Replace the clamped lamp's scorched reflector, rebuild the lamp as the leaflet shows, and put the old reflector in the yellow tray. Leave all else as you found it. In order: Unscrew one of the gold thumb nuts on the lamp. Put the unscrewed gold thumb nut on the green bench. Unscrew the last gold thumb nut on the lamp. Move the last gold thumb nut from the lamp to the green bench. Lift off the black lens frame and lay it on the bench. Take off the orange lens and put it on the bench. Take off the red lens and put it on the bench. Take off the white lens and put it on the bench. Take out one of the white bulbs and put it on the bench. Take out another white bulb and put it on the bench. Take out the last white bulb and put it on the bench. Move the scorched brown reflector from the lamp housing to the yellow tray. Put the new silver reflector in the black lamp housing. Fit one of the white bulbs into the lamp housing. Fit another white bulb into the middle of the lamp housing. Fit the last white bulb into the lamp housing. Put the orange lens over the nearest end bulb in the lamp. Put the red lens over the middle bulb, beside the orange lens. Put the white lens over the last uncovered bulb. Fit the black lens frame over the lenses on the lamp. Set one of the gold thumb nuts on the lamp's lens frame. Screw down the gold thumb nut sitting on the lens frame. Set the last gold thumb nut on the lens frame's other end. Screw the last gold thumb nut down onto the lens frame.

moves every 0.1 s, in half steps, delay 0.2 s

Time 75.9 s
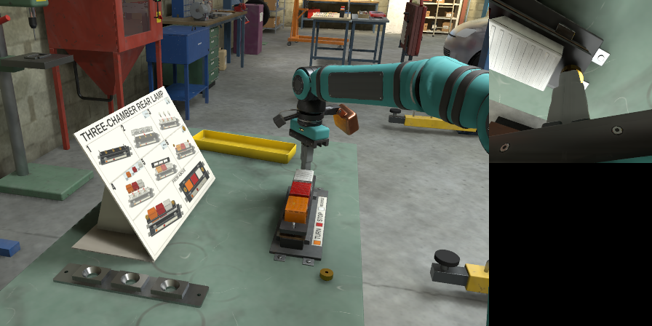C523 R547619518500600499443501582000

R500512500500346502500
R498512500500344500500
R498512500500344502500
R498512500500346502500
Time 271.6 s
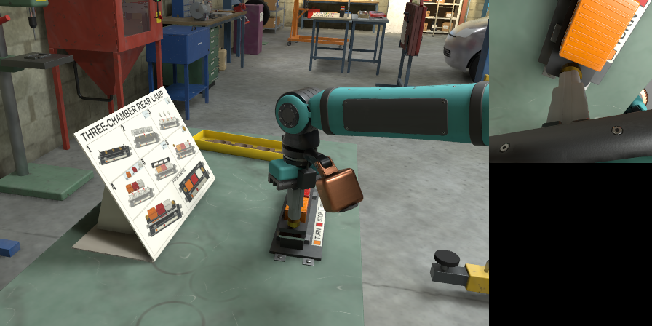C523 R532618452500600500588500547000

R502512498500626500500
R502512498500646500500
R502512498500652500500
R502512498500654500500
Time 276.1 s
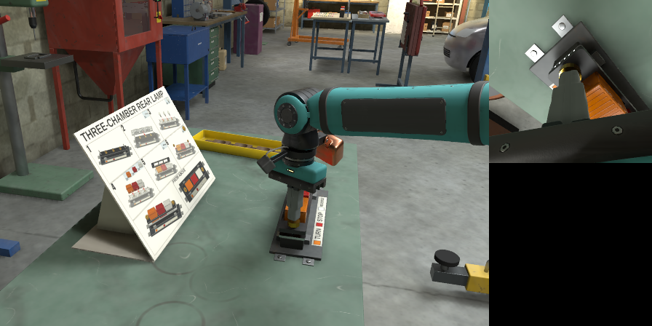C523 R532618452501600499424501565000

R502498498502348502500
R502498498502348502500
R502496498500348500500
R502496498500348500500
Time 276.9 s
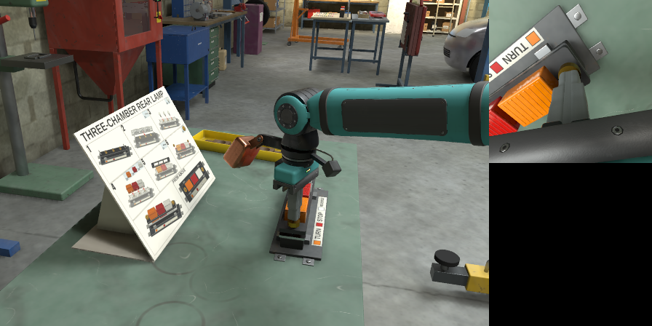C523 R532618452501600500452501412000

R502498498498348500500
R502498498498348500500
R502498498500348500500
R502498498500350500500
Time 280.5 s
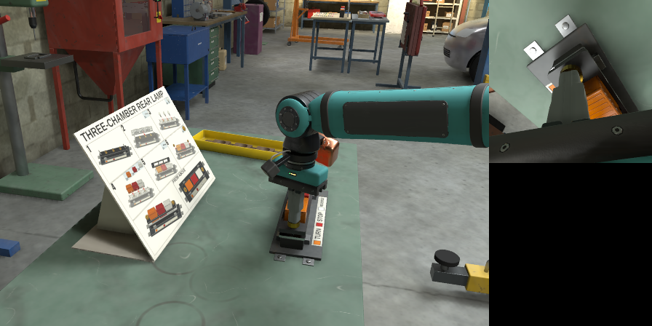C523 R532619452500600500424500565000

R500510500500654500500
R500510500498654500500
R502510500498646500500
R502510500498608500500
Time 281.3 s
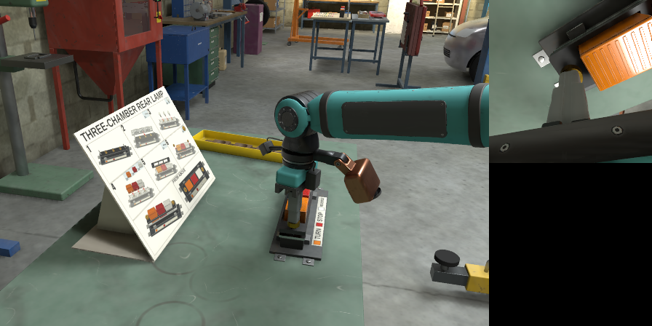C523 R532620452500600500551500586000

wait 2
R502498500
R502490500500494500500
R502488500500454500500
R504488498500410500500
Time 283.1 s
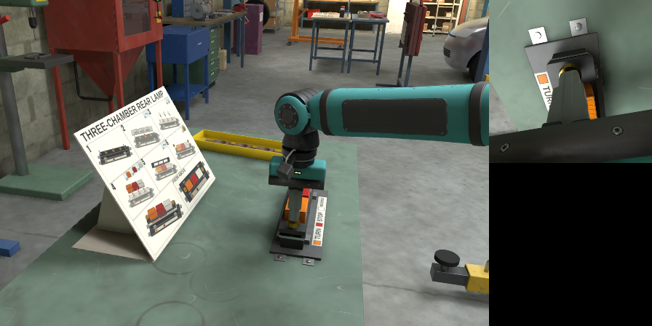C523 R532618452500600500400500508000

R502496500500348502500
R502498498500348502500
R502498498500348502500
R502498498500350502500
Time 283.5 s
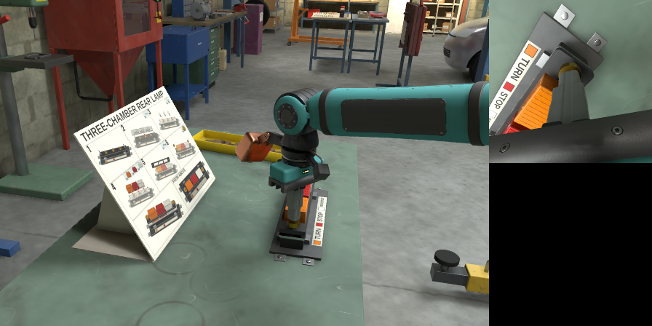C523 R532618452501600500427501432000

R502498498500350500500
R502498498500350500500
R502498498498348500500
R502498500498348500500
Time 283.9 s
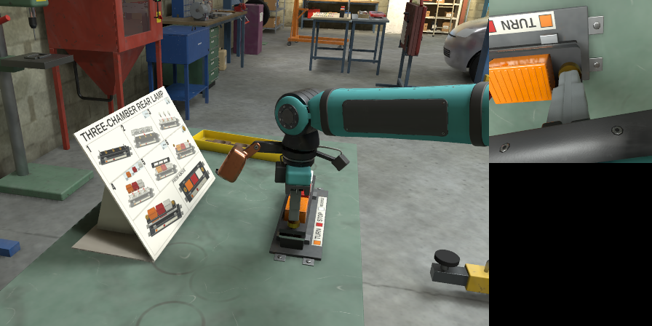C523 R532618452500600500502500400000

R502498500498348500500
R502498500500348500500
R502496498500348500500
R502498498500356500500
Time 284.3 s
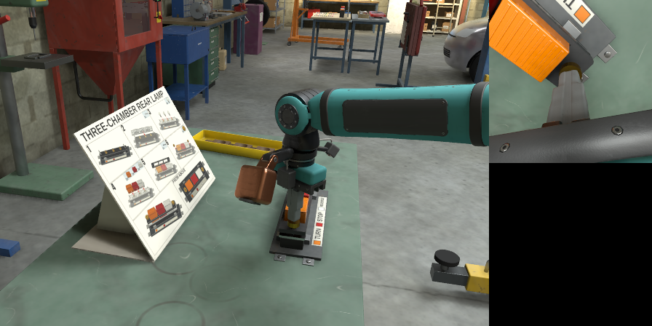C523 R532618452500600500576500435000

R502508498500396498500
R502520498500448498500
R502518498500524498500
R502512498500584500500
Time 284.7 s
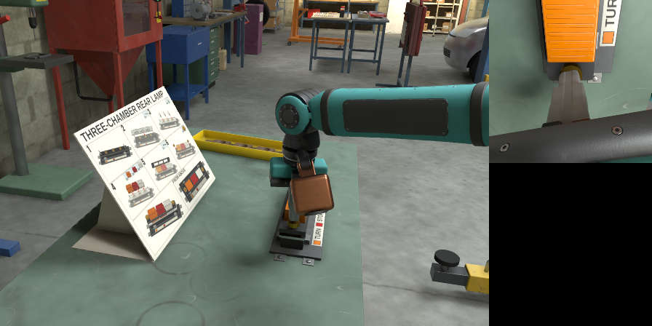C523 R532619452500600500600500507000

R502512498500626500500
R502512498500646500500
R502512498500652500500
R502512498500654500500
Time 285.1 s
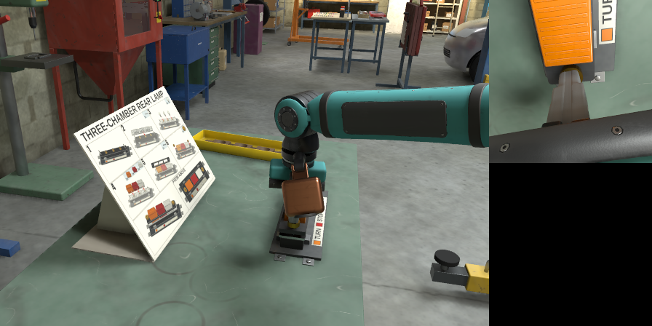C523 R532620452500600500598500480000

R502512498500654502500
R502512498500654502500
R502510496500654502500
R502510496500654500500
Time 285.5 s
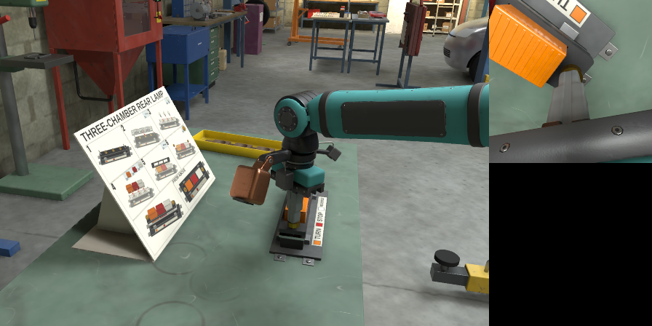C523 R532620452500600500552500414000

R502510496500654500500
R502510496500654500500
R500510496500654500500
R500510496500654500500
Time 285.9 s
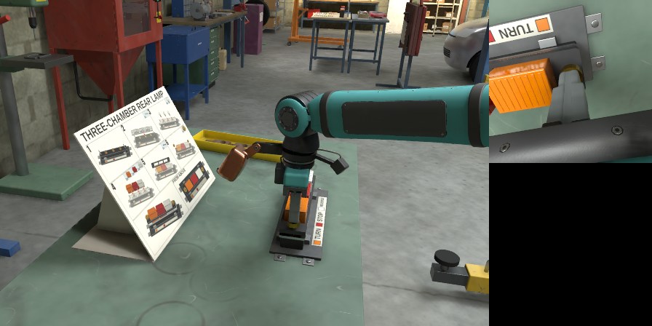C523 R532620452500600500471500404000

R500510496500654500500
R500510498500654500500
R500510498500654500500
R500510498500654500500
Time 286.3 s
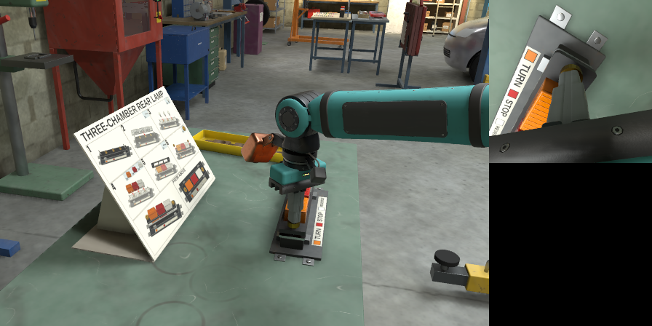C523 R532620452500600500410500457000

R500510498500654500500
R500510498500654500500
R500510498500654500500
R500510498500654500500
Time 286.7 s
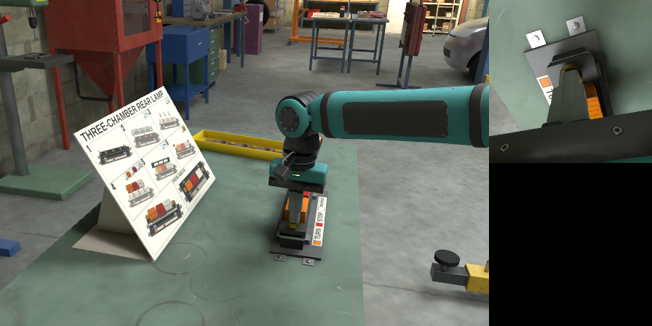C523 R532620452500600500404500529000

R500510498500654500500
R500510500500654500500
R500510500498654500500
R500510500498646500500
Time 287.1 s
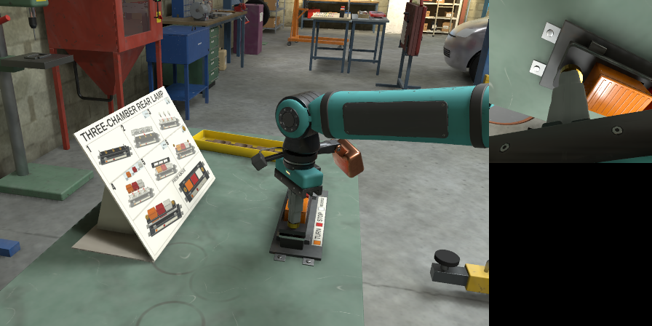C523 R532620452500600500467500594000

R500510500500608500500
R500510500500564500500
R500510502
hold
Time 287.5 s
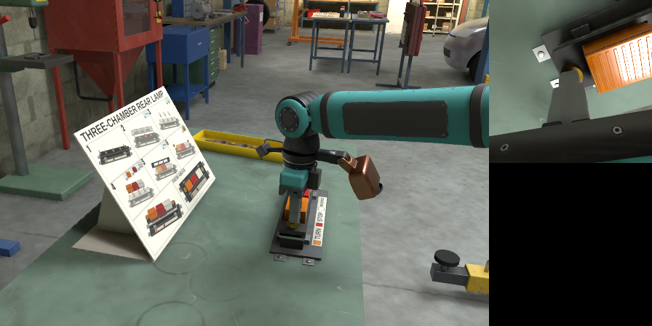C523 R532620452500600500542500591000

hold
hold
R500486502
R500464502500494500500
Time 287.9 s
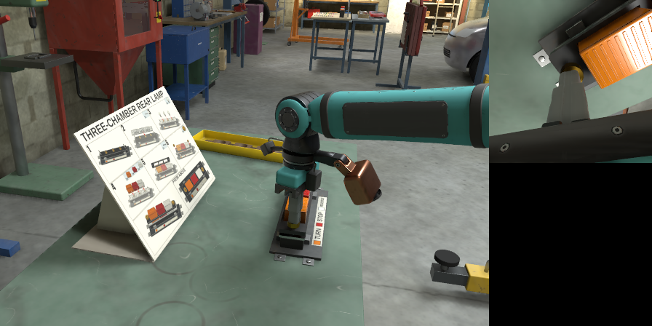C523 R532620451500600500553500585000

R500460502500458500500
R502468500500418502534
R504484498500384500500
R502494498500370500500
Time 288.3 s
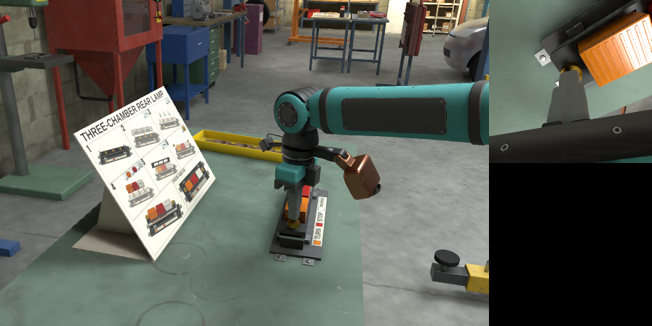C523 R532616452500600500548500588000

R502496498502364500500
R502498498502362502500
R502496498500362502500
R502496498500362500500
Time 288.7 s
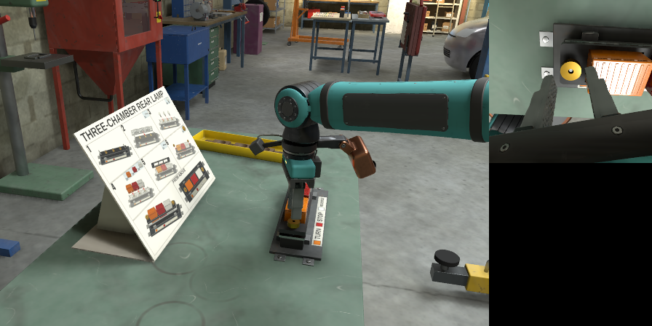C523 R532615452501600499484501599034

R502498500500362500500
R502498500502362500500
R502498498502362502500
R502500498500368502500
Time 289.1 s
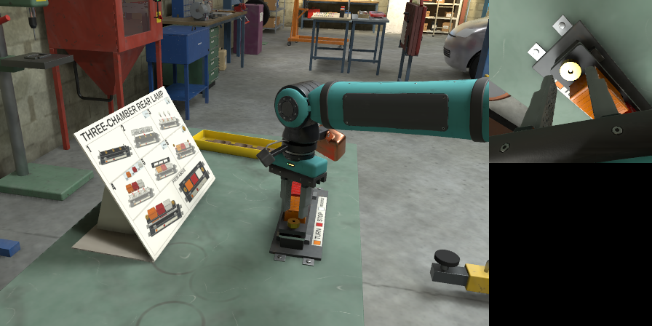C523 R532615452501600499420501560034

R504512496500404502500
R504526496
R504538496
R502542496500494500500
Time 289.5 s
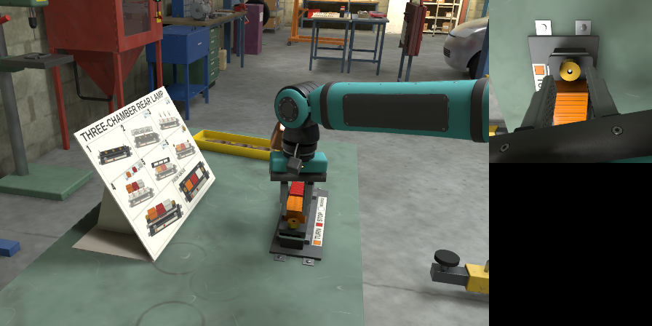C523 R532615452500600500400500493034

R502532498
hold
R502506498
hold
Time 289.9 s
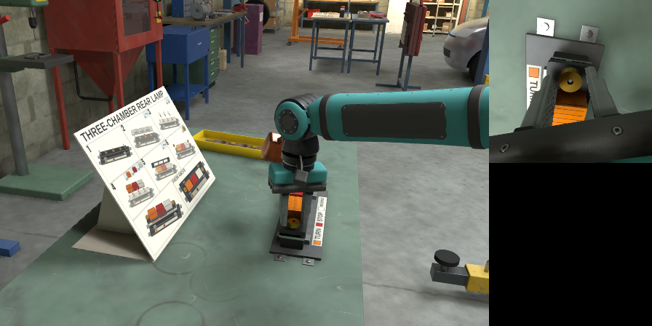C523 R532622452500600500401500484034

R502500498500500500493
hold
R502498498500500500493
hold
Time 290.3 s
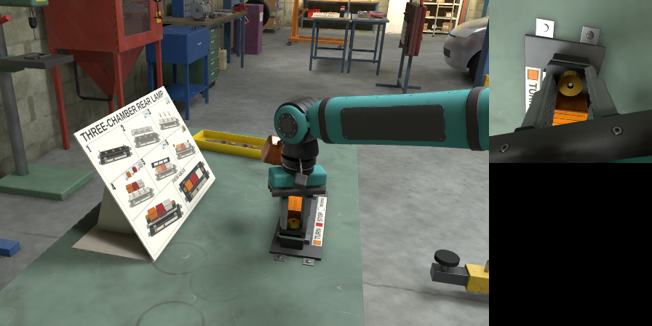C523 R532623452500600500401500484027

R500496500502500502493
hold
R500496500500502502500
R500496500500514500500
R500496500500528500500
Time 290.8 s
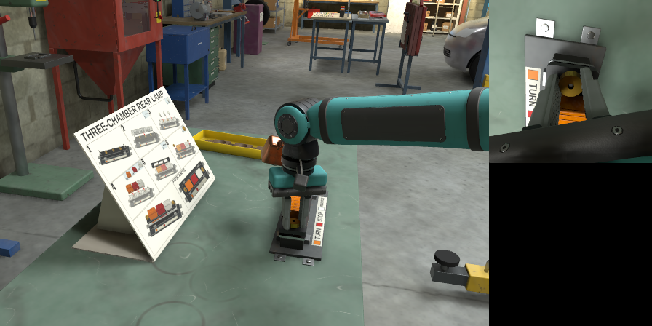C523 R532623452500600500401500484023

R500496500500540500500
R500496500500546500500
R500496500500548500500
R500496500500550500500
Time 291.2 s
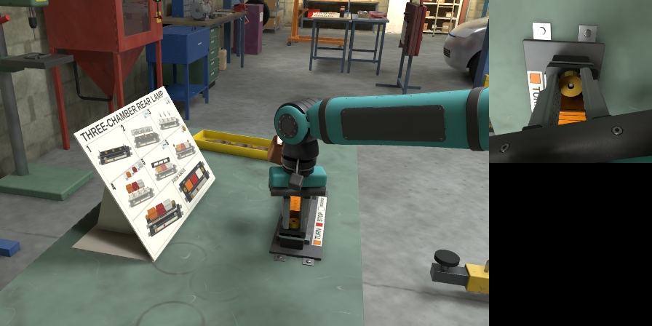C523 R532623452500600500400500497023

R500496500502550500500
R500496500502550500500
R500496500502550500500
R500496498500550500504
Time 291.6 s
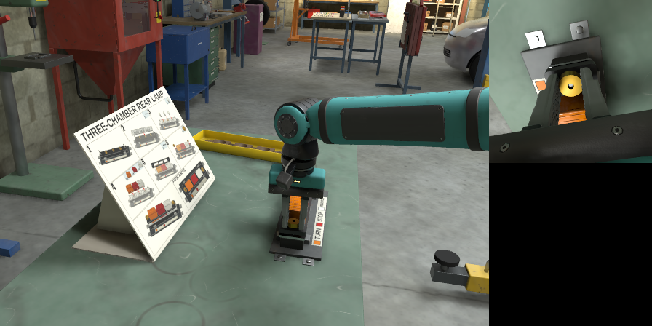C523 R532623452500600500403500522023

R500496498500550502500
R500498498500546502504
R500498500500534500500
R502498500500520500500
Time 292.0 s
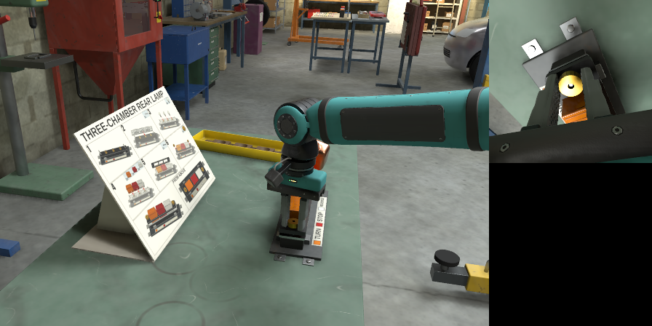C523 R532623452500600500412500547025

hold
hold
hold
R502498498500502500510
